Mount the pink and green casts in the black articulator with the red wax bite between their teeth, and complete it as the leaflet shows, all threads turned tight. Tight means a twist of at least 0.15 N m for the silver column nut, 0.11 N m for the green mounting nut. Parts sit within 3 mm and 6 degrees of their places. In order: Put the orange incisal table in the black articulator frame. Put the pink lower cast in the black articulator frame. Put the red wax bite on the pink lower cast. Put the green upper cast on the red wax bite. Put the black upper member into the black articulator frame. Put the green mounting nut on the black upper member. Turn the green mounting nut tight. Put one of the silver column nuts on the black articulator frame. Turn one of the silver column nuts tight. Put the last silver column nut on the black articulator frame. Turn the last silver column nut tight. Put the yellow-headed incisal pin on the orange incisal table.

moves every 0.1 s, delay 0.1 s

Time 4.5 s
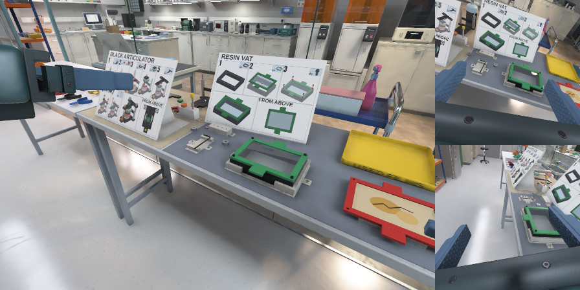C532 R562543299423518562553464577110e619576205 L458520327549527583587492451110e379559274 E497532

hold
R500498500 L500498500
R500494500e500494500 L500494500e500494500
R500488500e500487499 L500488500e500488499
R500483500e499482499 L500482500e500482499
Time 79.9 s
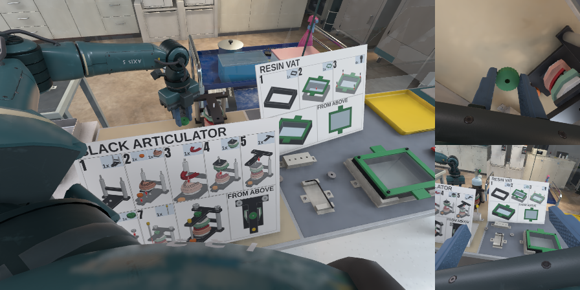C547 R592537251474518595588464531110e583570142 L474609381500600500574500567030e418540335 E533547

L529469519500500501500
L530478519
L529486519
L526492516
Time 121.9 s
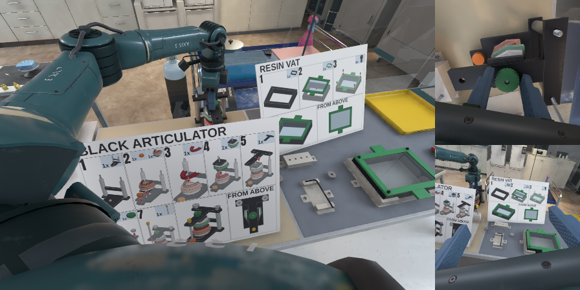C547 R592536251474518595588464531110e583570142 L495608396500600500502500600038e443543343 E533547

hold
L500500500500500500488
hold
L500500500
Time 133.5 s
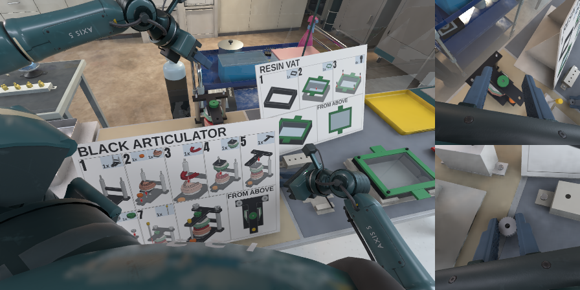C547 R544636342453570553575500567023e582600238 L489570393552571547567500426043e400537322 E533547

R510467491500505500500
R513460490500507500500e512498491
R516455487500509500500e513498490
R518454484499510500500e515496490
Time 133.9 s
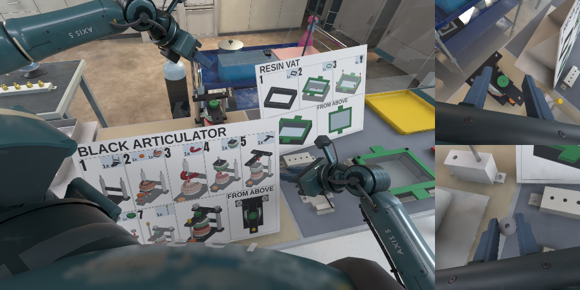C547 R548620338458570557580500560023e588599234 L489570393552571547567500426043e400537322 E533547

R521454482499510500500e516494490
R523455480500511500500
R525457479500512500500
R527458478500512500500
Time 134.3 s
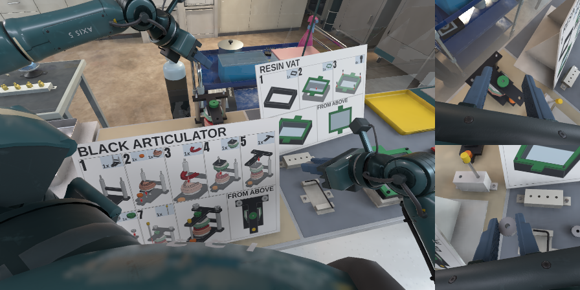C547 R558601330468570563589500546023e595596230 L489569393552571547567500426043e400537322 E533547

R530460476500512500500
R531462474499513500500
R533465473499513500500e516490489
R535468472500513500500e515490487
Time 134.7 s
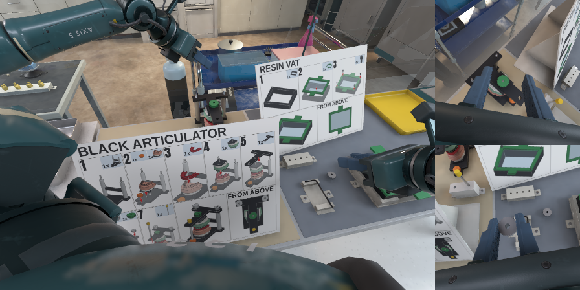C547 R571584319480570568596500528023e603592225 L489570393552571547567500426043e400537322 E533547

R536471470500513500500e516490484
R538473469500513500500
R539475468499513500500
R539478467499513500500
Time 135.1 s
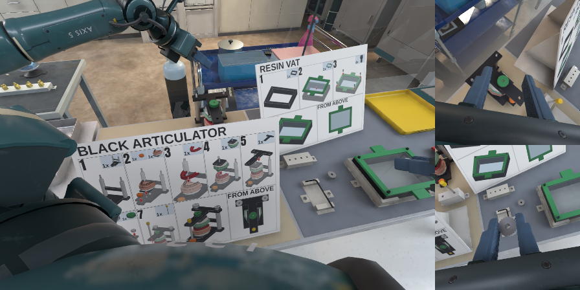C547 R587571306494570571600500509023e610586217 L489569393552571547567500426043e400537322 E533547

R540480467500514500500
R541482466500514500500
R542485465499513500500e513482462
R543487465499512500500e510481458
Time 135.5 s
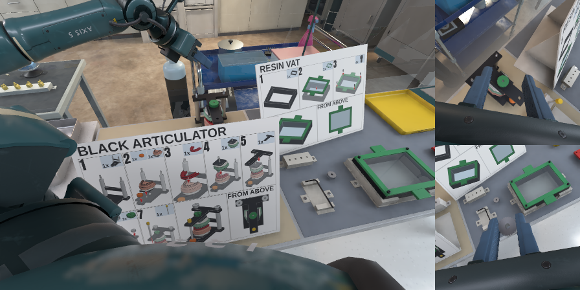C547 R604563292508570571599500488023e616580203 L489569393553571547567500426043e400537322 E533547

R543488465500512500500e504486461
R542490465500512500500e499493467
R542492464500512500500e496497471
R543494464500511500500e494500476
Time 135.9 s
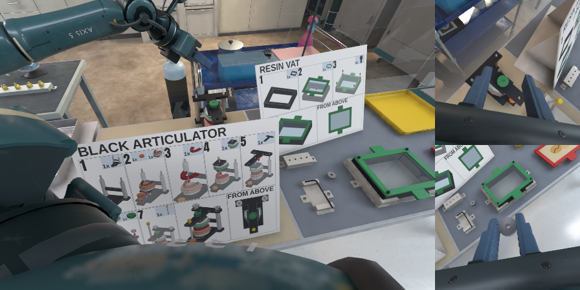C547 R623558277520570568596500471023e616576188 L489570393552571547567500426043e400537322 E533547

R543496464499511500500e493503481
R542498465499510499500
R536499470499508499500
R528500477500506500500
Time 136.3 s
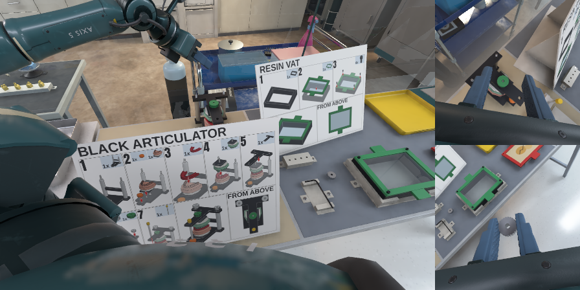C547 R641557262530570564590500457023e613578181 L489569393553571547567500426043e400537322 E533547

R516500487500504500500
hold
hold
hold
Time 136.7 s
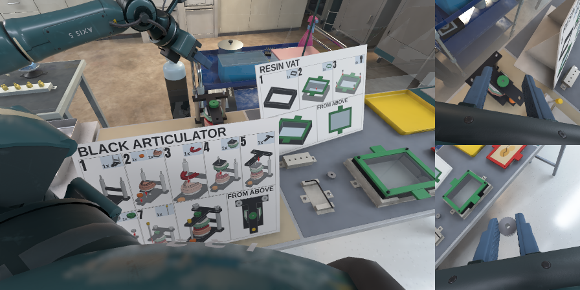C547 R646557257533571563588500453023e612578180 L489570393552571547567500426043e400537322 E533547

hold
B500500501
B499500507
B498500518
B496499531
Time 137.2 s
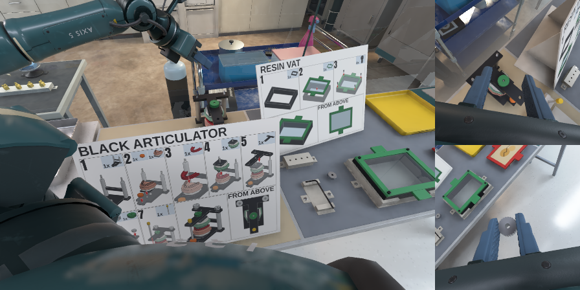C547 R646557257533571563588500453023e612578181 L489570393552571547567500426043e399537321 E533547

B494499544
B492499555
B491499563
B491498570
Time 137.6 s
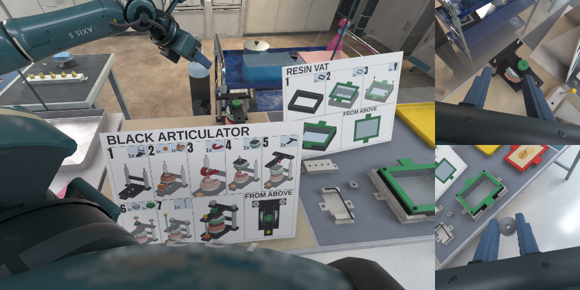C547 R646557257533571563588500453023e613578183 L489570393552571547567500426043e397537319 E533547

B490498574
B490498576
B490498576
B491498574
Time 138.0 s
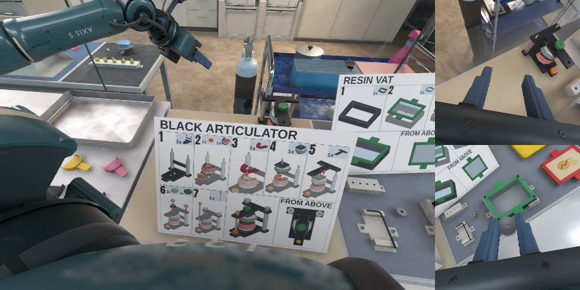C547 R646557257533571562588500453023e613578183 L489570393552571547567500426043e397537319 E533547

B491498568
B492499561
B493499551
B495499540
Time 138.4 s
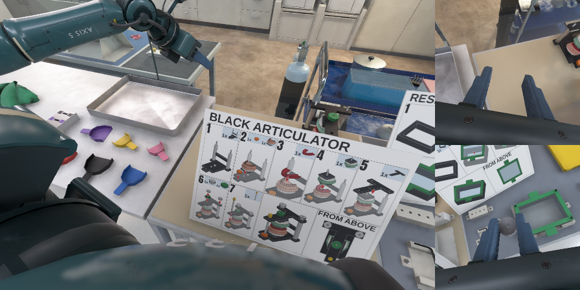C547 R646557257533571562588500453023e613578182 L489569393553571547567500426043e398537320 E533547

B496499528
B498500515
B500500507
B502500512
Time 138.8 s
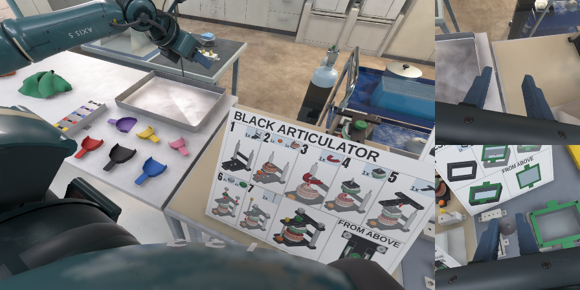C547 R646557257533570563588500453023e612578181 L489569393553571547567500426043e400537322 E533547

B504501524
B506501538
B508501549
B509501559
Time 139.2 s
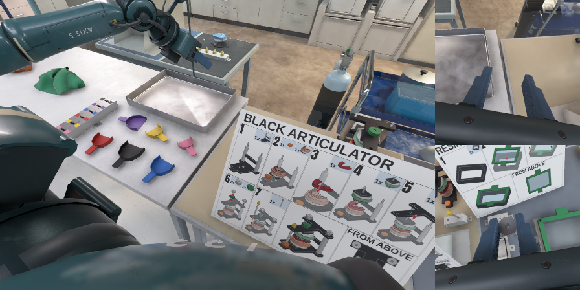C547 R646557257533570563588500453023e613578183 L489570393552571547567500426043e398537321 E533547

B510502567
B511502572
B512502575
B512502576
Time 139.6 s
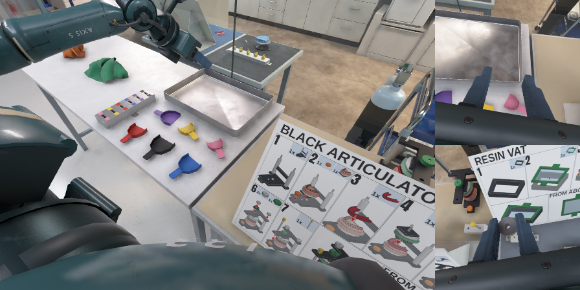C547 R646557257533571562588500453023e614578184 L489570393552571547567500426043e398537320 E533547

B511502575
B511501571
B510501564
B509501556
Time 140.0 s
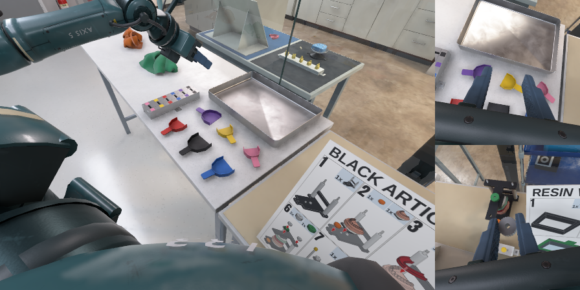C547 R646557257533571562588500453023e614578183 L489570393553571547567500426043e398537320 E533547

B507501546
B505501534
B503501521
B501500509
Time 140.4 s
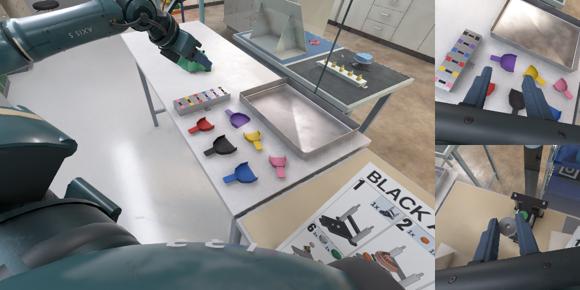C547 R646557257533571562588500453023e613578181 L489570393553571547567500426043e400537322 E533547

hold
hold
hold
hold
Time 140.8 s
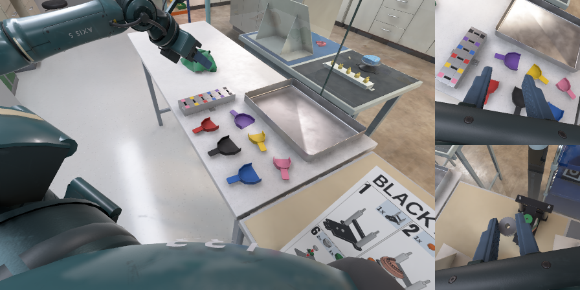C547 R646557257533570563588500453023e612578180 L489570393552571547567500426043e400537322 E533547

E499500
E486499
E462498
E430496
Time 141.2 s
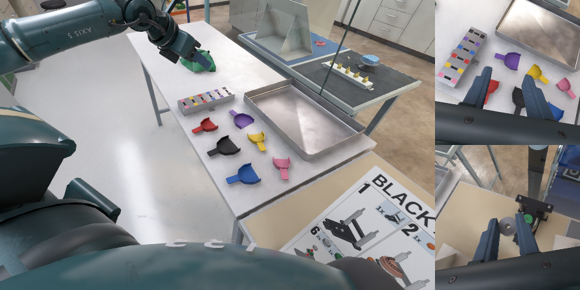C547 R645557261532570564590500456023e614578183 L484570392551571548569500428043e397537319 E532547

E399495
E373494
E355493
E345492
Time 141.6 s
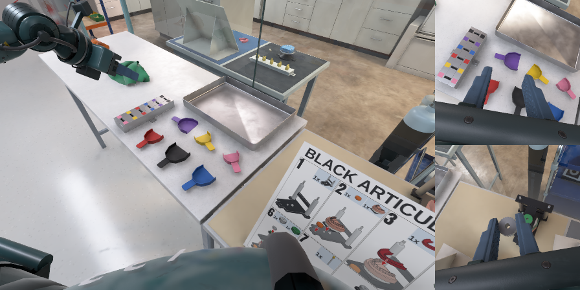C546 R619557320502571571600500497023e623578236 L418570371526571565593500463043e370538268 E507546

E344492
E353492
E372493
E398495
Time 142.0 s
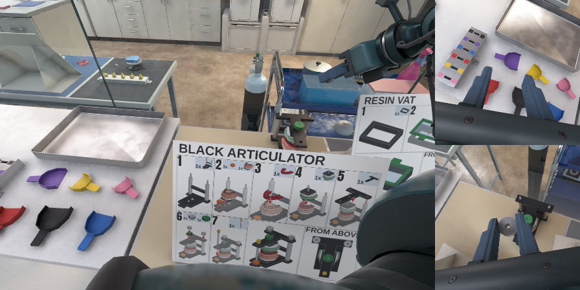C544 R540558374458571557581500559023e594579310 L350571291480571568596500528043e375539180 E469544

E431497
hold
hold
hold
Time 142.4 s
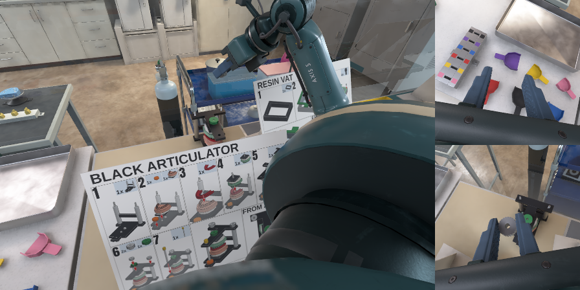C543 R496558379443570542560500580023e567579334 L338571244461571559583500555043e395539146 E452543

hold
hold
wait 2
R501491501e507489504
R500483503e513477507
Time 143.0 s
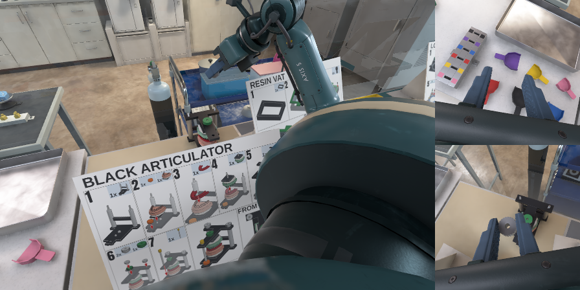C543 R494558379443571542559500581023e567578335 L338571242461571558583500556043e396539144 E451543

R494482511500501500500e509471511
R487486520
R481495528
R477505532500501501500
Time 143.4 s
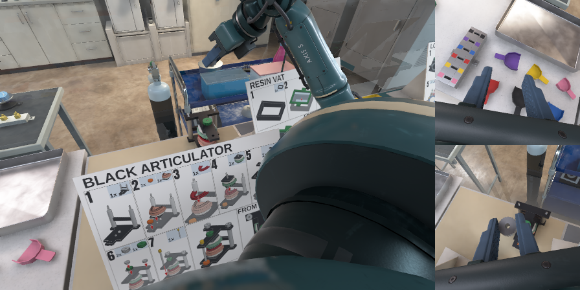C543 R491551385444571542560500580023e569565341 L338571242461571558583500556043e396539145 E451543

R478517530
R480525525501501500500
R484526518501501500500
R489522511
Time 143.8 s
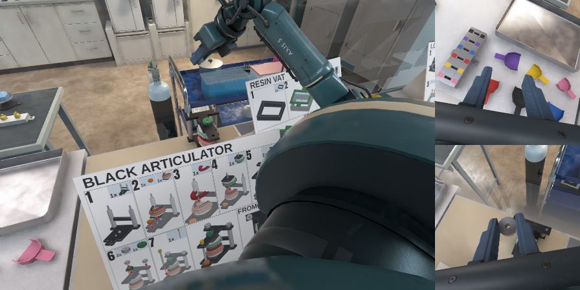C543 R482559397444571543561500579023e565565343 L338571242461571558583500556043e396539144 E451543

R495514505500501500500
hold
hold
hold
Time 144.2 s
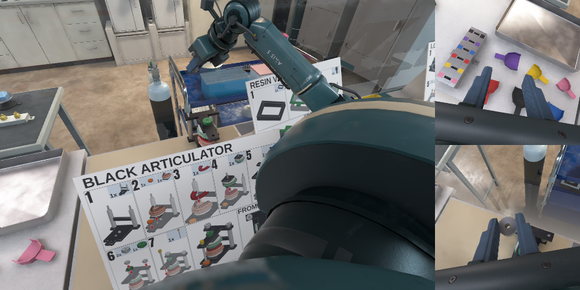C543 R480563399444571544562500579023e564567343 L338571242461571558583500556043e396539145 E451543

Re503495501
R499499500e513482501
Re520471500
Re520467499
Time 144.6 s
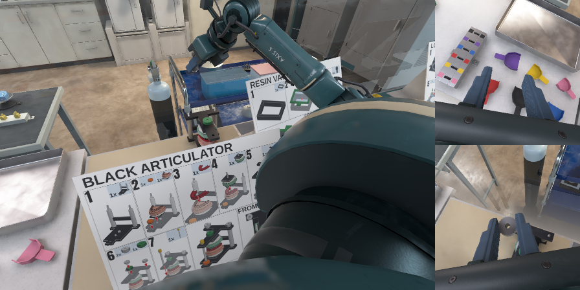C543 R480563399445571544562500579023e569559343 L338571242461571558583500556043e396539144 E451543

R500499500e517469498
Re513472498
Re510475498
Re507483498
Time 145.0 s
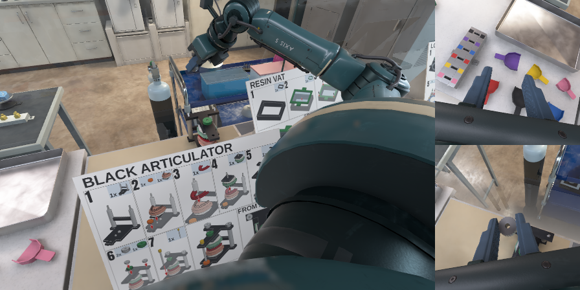C543 R480563399445571544562500579023e574547343 L338571242461571558583500556043e396539145 E451543

Re505486499
hold
Re504491500
hold
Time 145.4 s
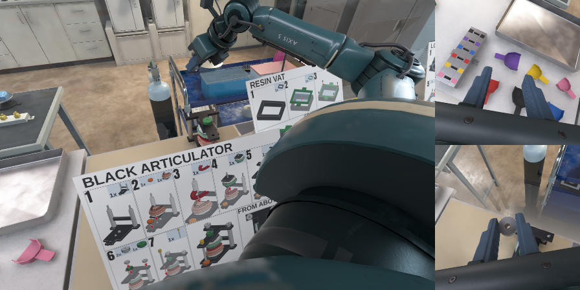C543 R480563399444571543562500579023e575543342 L338571242461571558583500556043e396539145 E451543

Re502493499 Le500501500
hold
R500499500501500500500
R500500500
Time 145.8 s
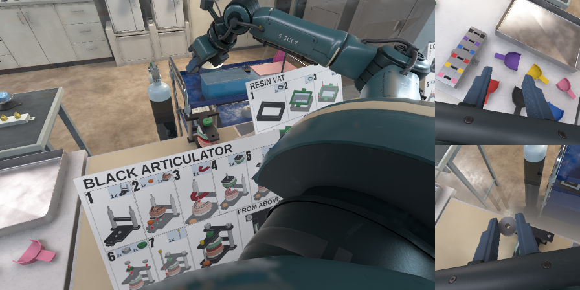C543 R480564399444571544562500579023e576542342 L338572242461571558583500556043e396540145 E451543

hold
hold
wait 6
R497510503
R494522507
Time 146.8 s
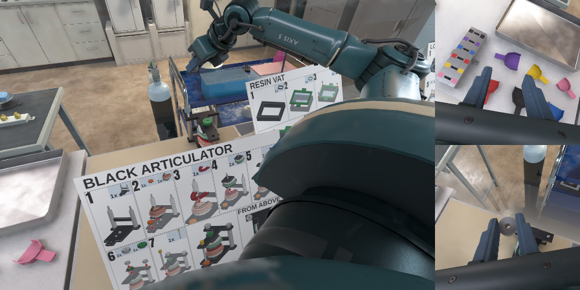C543 R480564399444570544562500579023e575542342 L338572242461571558583500556043e396540145 E451543

R490533510499501501500
R489539510
R489542510500502500500
R489541510
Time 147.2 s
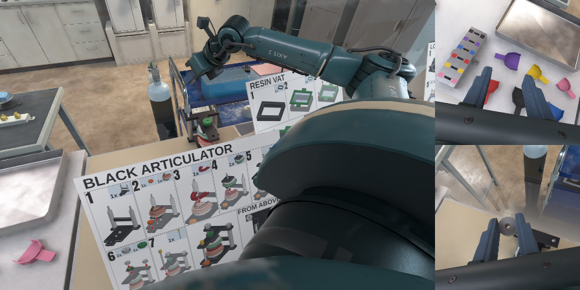C543 R475579403444571544562501578023e571548344 L338572242461571558583500556043e396540144 E451543

R490536508
R493529506500501500500
R495522505
R496516504
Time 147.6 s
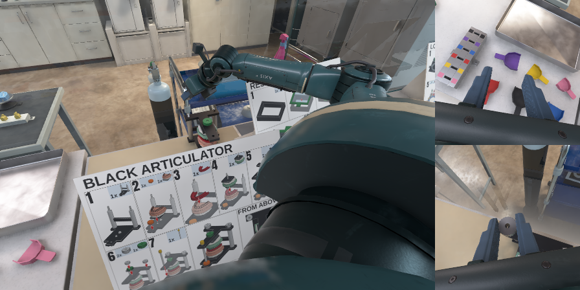C543 R472593407445571545564501577023e567553345 L338572242461571558583500556043e396540144 E451543

R498508502
R500502500
hold
R500500500
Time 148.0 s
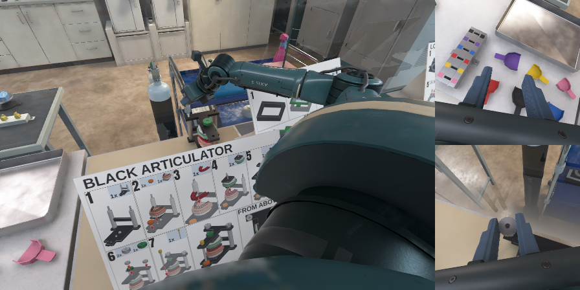C543 R471596407445571545564501577023e566554346 L338572242461571558583500556043e396540145 E451543

hold
Re501493501
Re500490502
Re500489502
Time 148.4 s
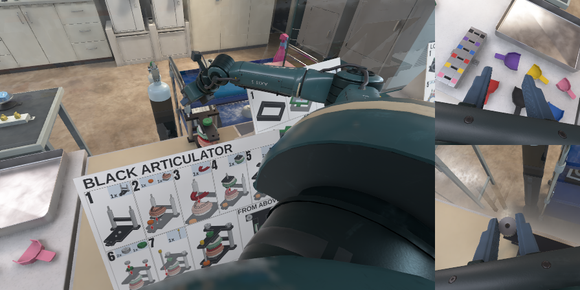C543 R471596407445571545564501577023e566552346 L338572242461571558583500556043e396540145 E451543

Re500489502
Re500489502
Re499490502
R500499500e499489502
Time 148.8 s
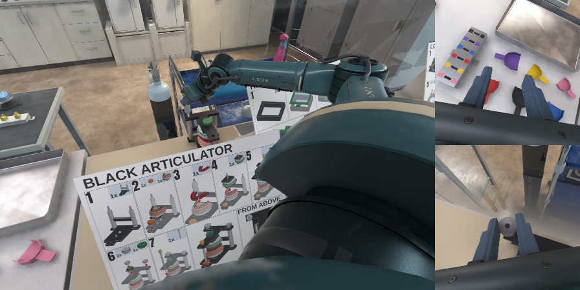C543 R471596407445571545564501577023e566548347 L338572242461571558583500556043e396540145 E451543

Re499489502
hold
Re500492501
hold
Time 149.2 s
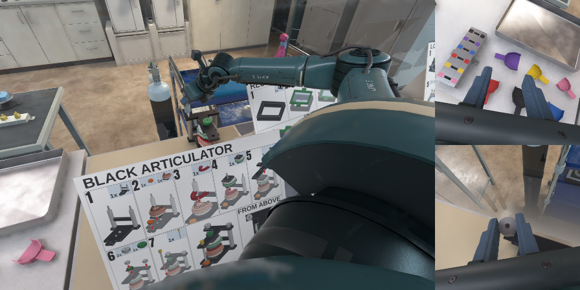C543 R471596407445571545564501577023e566544347 L338571242461571558583500556043e396540145 E451543

R499499500e498493502
hold
hold
hold
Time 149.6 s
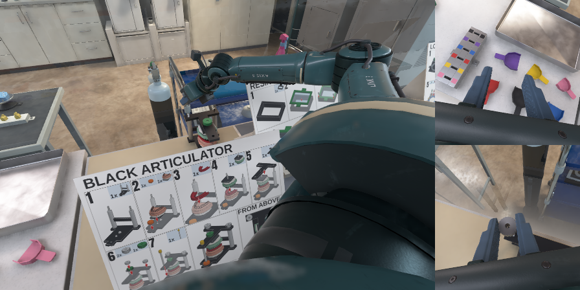C543 R471596407445571545564501577023e565542348 L338572242461571558583500556043e396540145 E451543

hold
R500501500
R500503500
R500505500
R500506500501500500500
R500506499
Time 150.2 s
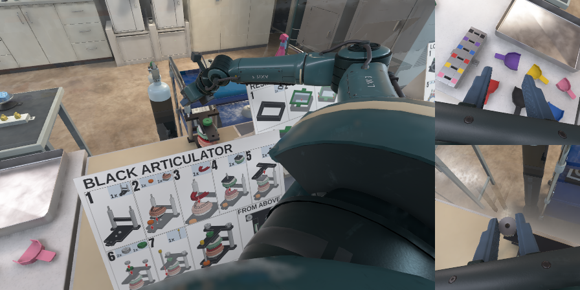C543 R471598407445571545564501577023e565543348 L338572242461571558583500556043e396540145 E451543

R500505499
R501505500
R501506500
R500506500
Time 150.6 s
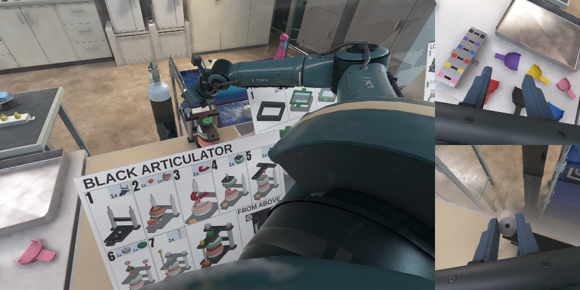C543 R471600407445570545564500577023e565543348 L338572242461571558583500556043e396540145 E451543

R500506500
R500506499500500499500
R500506499
R500506499
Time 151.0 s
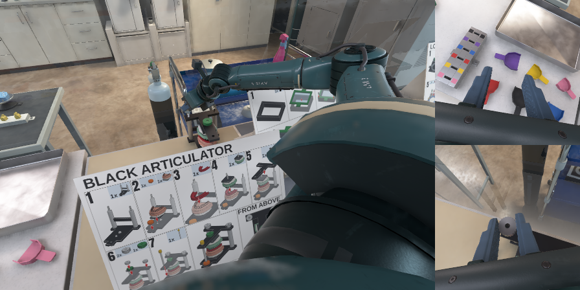C543 R471603407446571545564500577023e564544348 L338572242461571558583500556043e396540145 E451543

R501505500
R501504500
R500504500
R500505500
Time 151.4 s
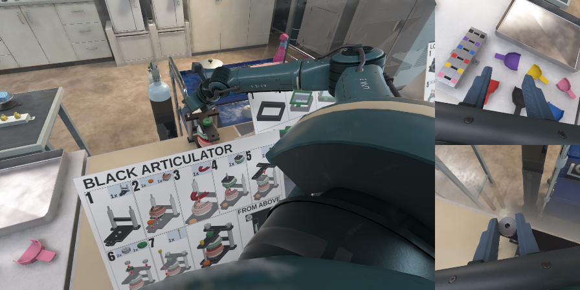C543 R471605407446571545564499577023e564544348 L338572242461571558583500556043e396540145 E451543

R500505500
R500504500
R500505500
R500507500
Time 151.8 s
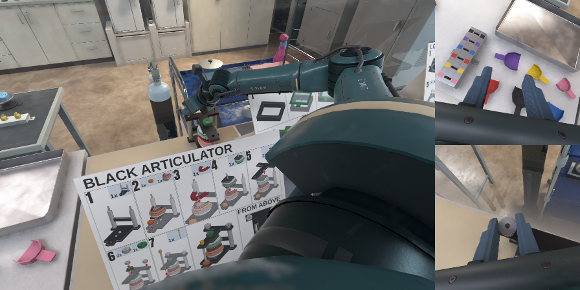C543 R471606407446570546564500577023e564545348 L338572242461571559583500556043e396540145 E451543

R500501501500500500500
hold
R500501500
hold
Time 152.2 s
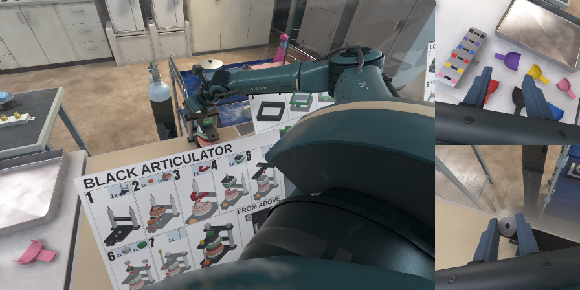C543 R471606407445570546564500577023e564545348 L338572242461571558583500556043e396540144 E451543

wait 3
R501501500
hold
R501502500
hold
R501503500
R501503500499500499500
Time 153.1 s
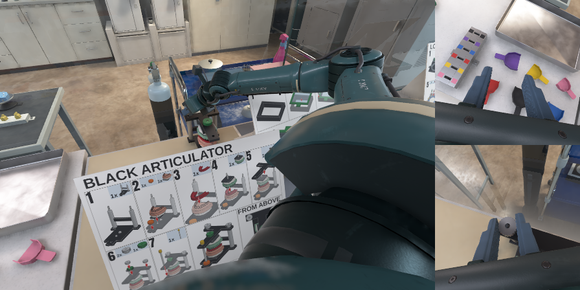C543 R471606407445570546564500577023e564545348 L338572242461571559583500556043e396540145 E451543

hold
hold
R501501501
hold
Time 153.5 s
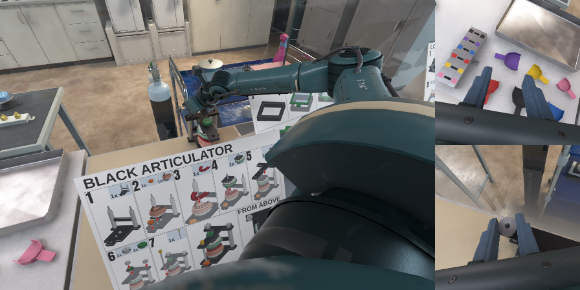C543 R471607407445571545564500577023e564545348 L338572242461571558583500556043e396540145 E451543

R500502501
R500502500
R500502500
hold
